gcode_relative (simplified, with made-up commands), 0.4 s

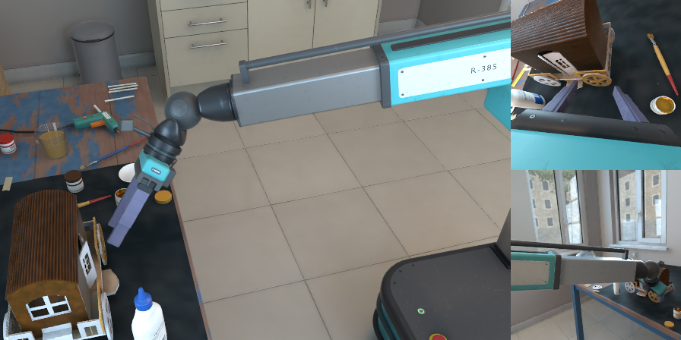R 948 -60 63, 60 34 -72, 3 -91 -41, 87. Camera 852 723 806, -18 -76 -63, -97 23 0

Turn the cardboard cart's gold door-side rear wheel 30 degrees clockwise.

G91 G1 X-30.7 Y-17.3 Z36.9
